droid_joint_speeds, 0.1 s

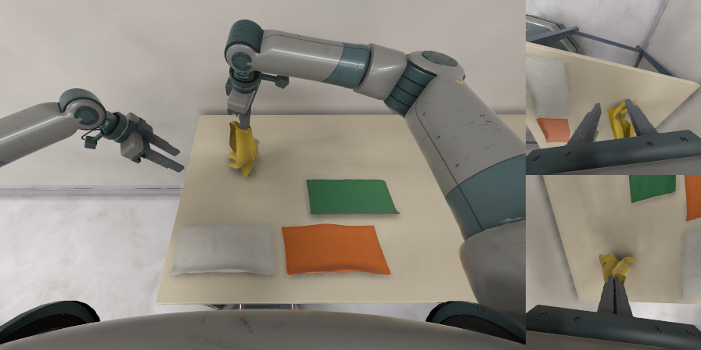R joints 84 12 -83 96 71 -90 9, 635 56 1035, 25 8 -97, -93 29 -22, 2. L joints 60 65 -68 117 86 -64 -20, 552 269 962, 18 -44 -88, 92 39 -1, 58. Torso joints 776. Base. Head 0 55. Camera 128 3 1490, 57 0 -82, 0 -100 0

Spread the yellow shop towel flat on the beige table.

[0.32, 0.11, 0.03, 0.33, 0.09, -0.03, -0.17, 1.00, -0.14, 0.05, 0.12, -0.24, 0.49, 0.26, -0.67, 0.55, -0.006, 0.000, 0.000, 0.00, 0.00, 0.00]
